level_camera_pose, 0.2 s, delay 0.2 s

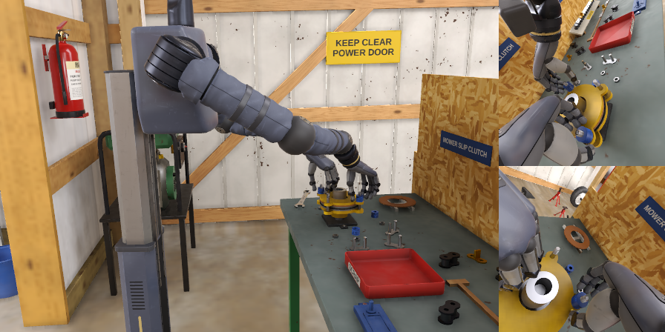R 347 446 1363, 0 100 0, 84 0 55, 36, tips 14 21 125, 21 72 125, 4 72 125, -13 72 122, -28 75 109. L 238 448 1456, 0 100 0, -75 0 67, 36, tips 15 -21 124, 21 -72 126, 4 -72 126, -13 -73 122, -27 -75 109. Base. Camera 553, -1 24 97, 100 3 0
R587612591500600500584500555036t500500500i500500500m500500500r500500500l500500500 L560612614500600500425500567036t500500500i500500500m500500500r500500500l500500500 B500500500

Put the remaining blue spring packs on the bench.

R587612591500600500584500555003t501511499i500492499m500493500r500488500l500486500 L560612614500600500425500567003t501489499i500511500m500509499r500513500l500512500
